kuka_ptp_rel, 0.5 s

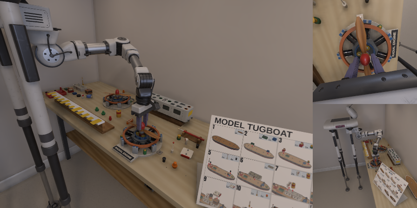R joints 9 98 105 114 89 73 144, 435 -402 99, 0 0 -100, -100 -7 0, 37. Torso joints 666. Base. Camera -41 -804 501, 75 52 -41, 60 -80 8

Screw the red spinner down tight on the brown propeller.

PTP_REL {A1 0.01, A2 0.56, A3 0.41, A4 0.13, A5 -0.32, A6 -0.72, A7 -62.67}
